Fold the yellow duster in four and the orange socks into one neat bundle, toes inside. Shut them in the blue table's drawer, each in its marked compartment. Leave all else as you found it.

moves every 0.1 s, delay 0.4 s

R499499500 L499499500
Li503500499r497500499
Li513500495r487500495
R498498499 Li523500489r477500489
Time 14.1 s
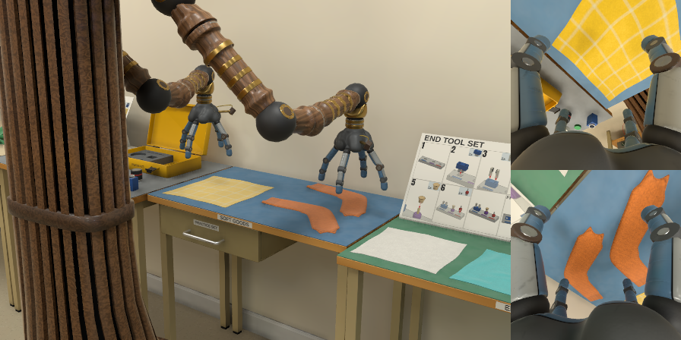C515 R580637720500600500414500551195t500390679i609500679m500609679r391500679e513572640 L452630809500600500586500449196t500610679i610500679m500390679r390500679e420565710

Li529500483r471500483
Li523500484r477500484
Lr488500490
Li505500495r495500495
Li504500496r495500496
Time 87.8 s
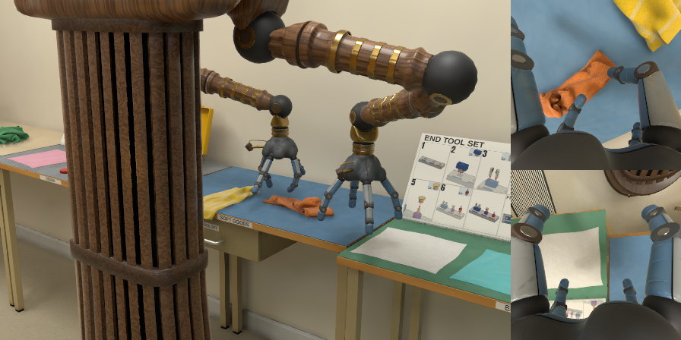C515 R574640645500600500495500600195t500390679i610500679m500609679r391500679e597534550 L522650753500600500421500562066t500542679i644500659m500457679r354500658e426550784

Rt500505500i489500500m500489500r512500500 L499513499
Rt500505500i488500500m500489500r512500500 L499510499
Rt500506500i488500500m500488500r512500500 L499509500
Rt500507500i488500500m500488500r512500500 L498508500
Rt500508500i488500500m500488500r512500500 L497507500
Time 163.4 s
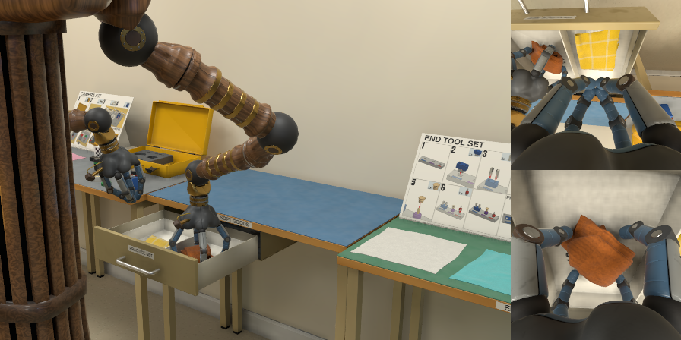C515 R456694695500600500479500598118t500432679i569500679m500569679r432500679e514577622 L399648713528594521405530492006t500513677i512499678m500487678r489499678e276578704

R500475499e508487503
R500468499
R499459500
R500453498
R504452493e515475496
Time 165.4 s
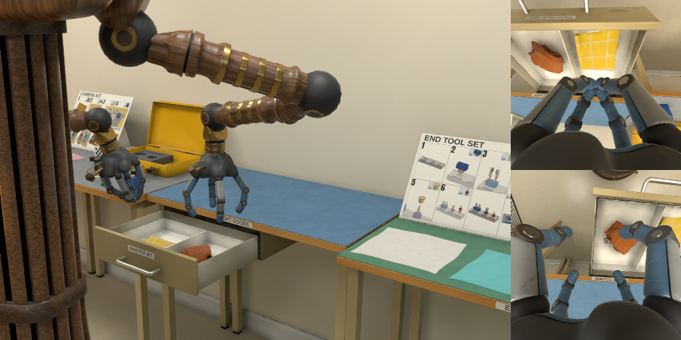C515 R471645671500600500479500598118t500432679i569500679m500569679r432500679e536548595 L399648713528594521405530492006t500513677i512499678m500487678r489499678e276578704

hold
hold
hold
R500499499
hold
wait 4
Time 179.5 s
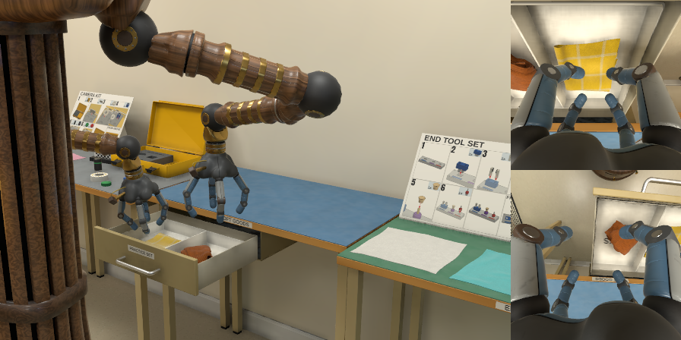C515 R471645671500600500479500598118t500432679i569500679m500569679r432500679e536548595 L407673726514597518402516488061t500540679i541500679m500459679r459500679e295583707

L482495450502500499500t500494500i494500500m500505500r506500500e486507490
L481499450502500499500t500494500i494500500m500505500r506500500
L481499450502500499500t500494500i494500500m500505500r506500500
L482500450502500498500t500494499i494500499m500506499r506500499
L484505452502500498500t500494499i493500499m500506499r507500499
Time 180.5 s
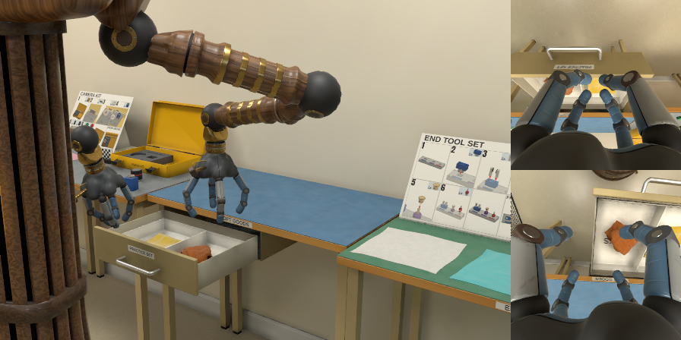C515 R471645671500600500479500598118t500432679i569500679m500569679r432500679e536548595 L391657680520594526403524490026t500520679i523500679m500474678r477500679e279587698

L508535505t500495500i494500500m500505500r506500500
L508532506t500495500i494500499m500505500r506500499
L510522508501501499500t500494499i493500499m500505500r507500499
L510511511501501498500t500495499i493501499m500505500r507500499
L510504513501500498500m500506500
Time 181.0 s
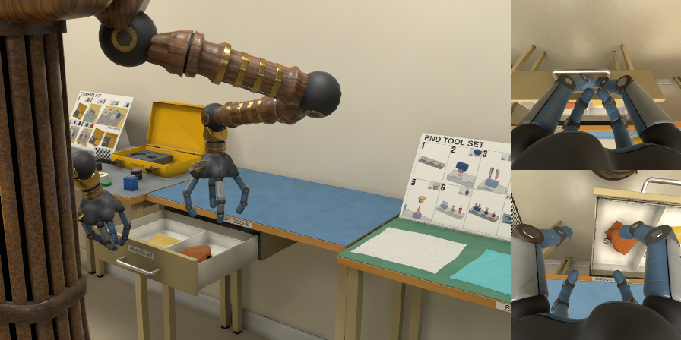C515 R471645671500600500479500598118t500432679i569500679m500569679r432500679e536548595 L392674673520594527403524490012t500512679i515500680m500481679r485500679e283594693

L511501515502500498500i494501498m500507499
L514500519504500497500m500508498
L518499524505500495500t500494497i491501496m500506497r509501496
L523499531507500494500i490500495
L526499536509500493500i491500496r508499496
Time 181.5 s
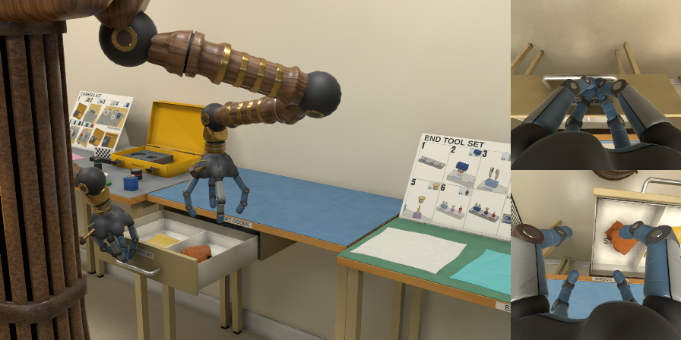C515 R471645671500600500479500598118t500432679i569500679m500569679r432500679e536548595 L398685679522593528404525491004t500510681i512499681m500486680r488499681e287596692

L528499537509500493500i491499495m499504497
L528499537509500493500t500494496
L527499537509500492500m499505497e514502501
L527499536509500492500m499506496r508499495e514503501
L527499536510500492500i491499495e515504499
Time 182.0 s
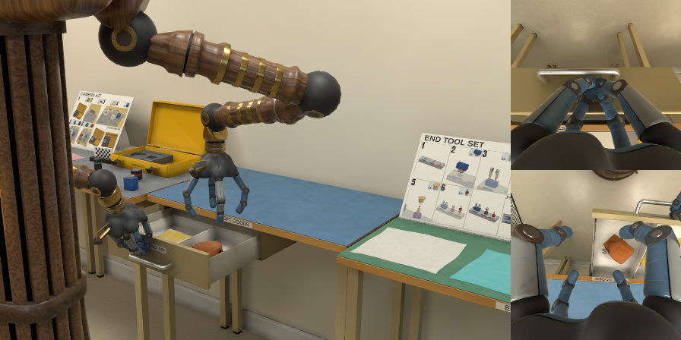C515 R471645671500600500479500598118t500432679i569500679m500569679r432500679e536548595 L410685694529588538406534494002t500510681i512500682m501489680r489500682e292598693

L527499537510500492500r508498495
L527499537509501492500
L526500535509501493500r507498496
L522499529508500494500t500495496
L517499523506500495500i492499495r507498496e515503499
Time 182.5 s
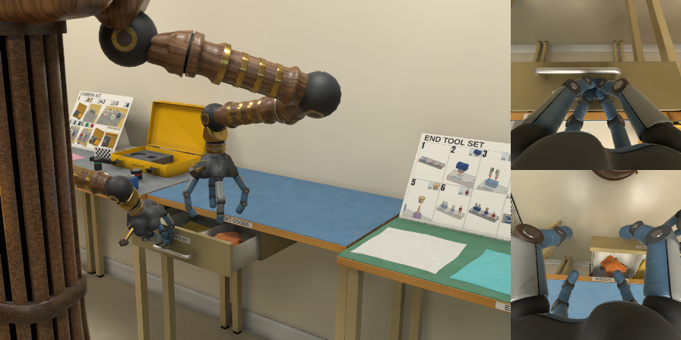C515 R471645671500600500479500598118t500432679i569500679m500569679r432500679e536548595 L426685715540576552411546500003t500510680i511500681m500488679r489500681e300600693

L512499516504500496500r507498496e512501501
L508499512503500497500t500495497
L507499509502500498500r506497496
L506499509502500498500
L507499510502501498500t500496497i492498496r506497497
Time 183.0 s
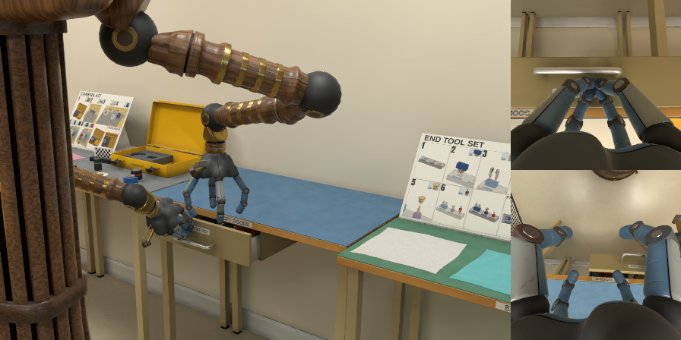C515 R471645671500600500479500598118t500432679i569500679m500569679r432500679e536548595 L440685733547563562417555508003t500510680i511499681m500488679r490500680e310602691

L507499509502501499500i493498496m500505497
L503499506
Lr506497497
L499499499
hold
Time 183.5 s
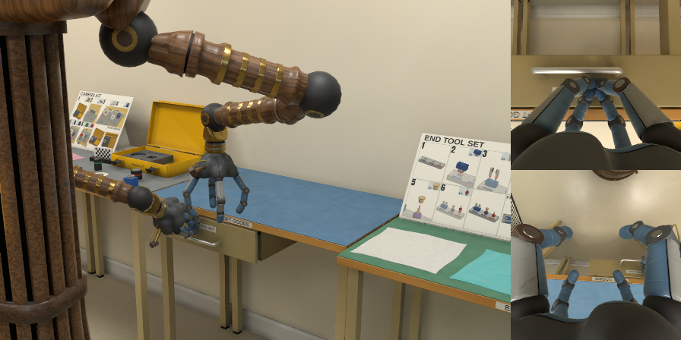C515 R471645671500600500479500598118t500432679i569500679m500569679r432500679e536548595 L445685739550558564419558511003t500510679i511499680m500488679r489499680e314603691

hold
Lr506498497
Lt500497498
L496496496t500499498i496498497m500503497r503498497
L491491489499500500500t500509500i506498499m500494499r492499499
L485485481498500501500t500517501i518498500m501484500r478499502e484496503
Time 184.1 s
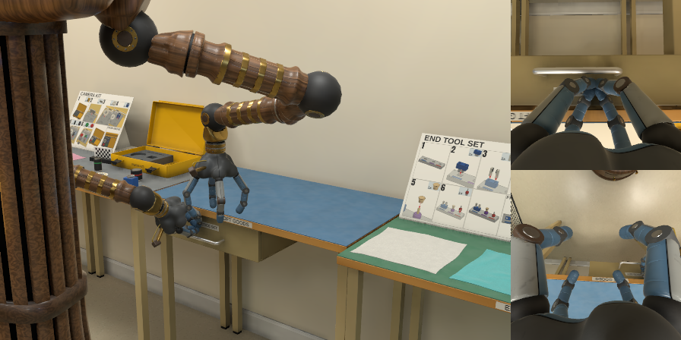C515 R471645671500600500479500598118t500432679i569500679m500569679r432500679e536548595 L446685741550558565419558511004t500510679i511499680m500487679r489498680e315603691

L480481476497499502500t500518501i521498500m501482501r476499502e480494505
L477478472497499503500t500514500i516500500m500487501r485500500e478494504
L476478470497500503500i508501500e478494503
L477478471497500503500t500502500i502502500r500501499e479494503
L479480473497500503500e483495503
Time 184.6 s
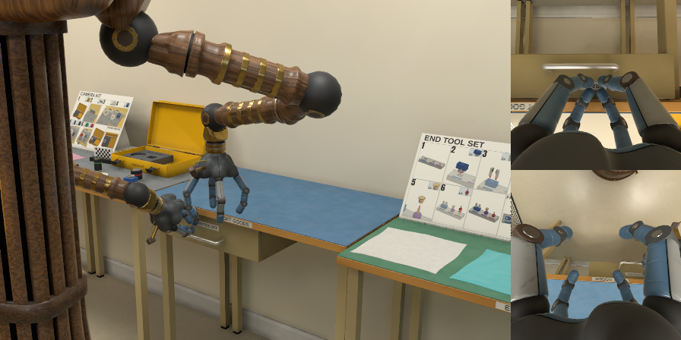C515 R471645671500600500479500598118t500432679i569500679m500569679r432500679e536548595 L441680735549559563418557510025t500523679i521497679m501478678r477498680e310602692

L483483477497500502500t500499500i499501500m500501500r502501500e487496502
L487487484t500499500e491496501
L492493490499499501500t500499500i499501500r502501500e496498501
L496497496e500500501
L499499499500500501500e501500500
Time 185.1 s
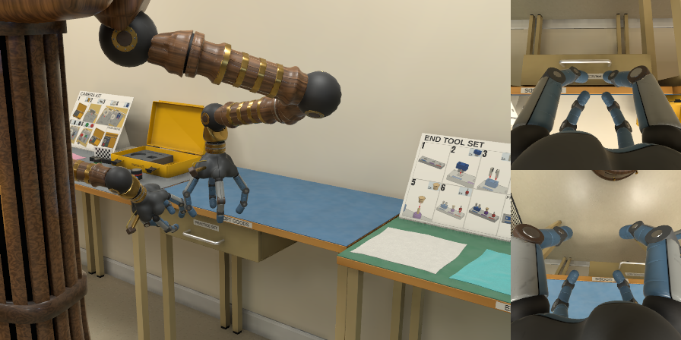C515 R471645671500600500479500598118t500432679i569500679m500569679r432500679e536548595 L429669719547565560416554507043t500532679i532499679m500469679r467498679e297599693

Le501500500
L499499499t500499501i499501500
hold
Lt500499500
hold
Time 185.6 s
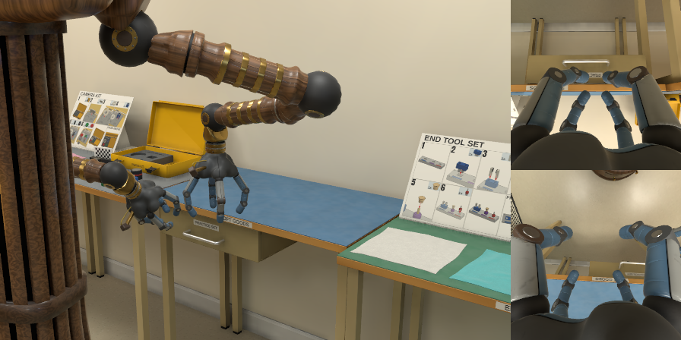C515 R471645671500600500479500598118t500432679i569500679m500569679r432500679e536548595 L427666716545567559415552506041t500531679i531499679m500470679r469499679e294598693

hold
hold
hold
hold
hold
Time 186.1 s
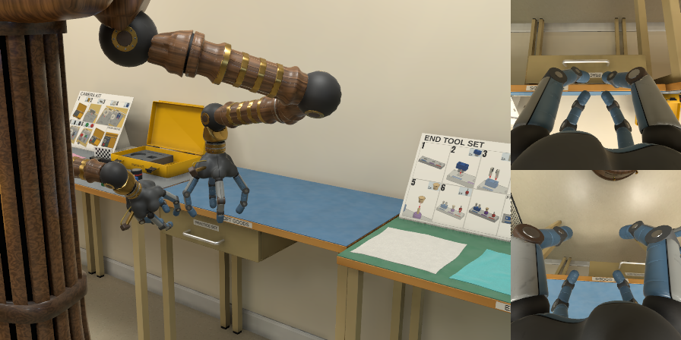C515 R471645671500600500479500598118t500432679i569500679m500569679r432500679e536548595 L427666716545567559415552506040t500529679i530500679m500470679r470499679e294598693

hold
hold
hold
hold
hold
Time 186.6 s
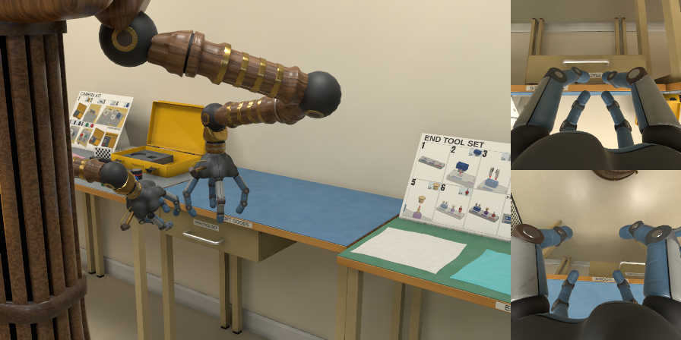C515 R471645671500600500479500598118t500432679i569500679m500569679r432500679e536548595 L427666716545567559415552506040t500529679i530500679m500470679r470499679e294598693

done
